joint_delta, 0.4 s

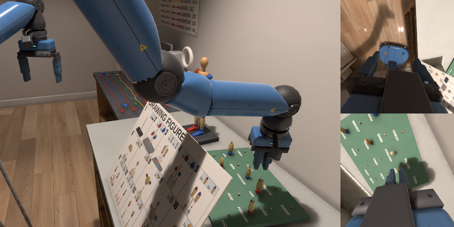R joints 70 24 58 14 -77 -70, 307 -676 890, 26 0 -97, -4 -100 -1, 14. L joints -25 23 93 0 -115 25, 512 13 1061, 0 0 -100, 0 -100 0, 94. Torso joints 840. Base. Camera -329 -408 1325, 91 0 -41, 1 -100 3

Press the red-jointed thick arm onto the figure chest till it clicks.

R517502477502522483500 B500500500
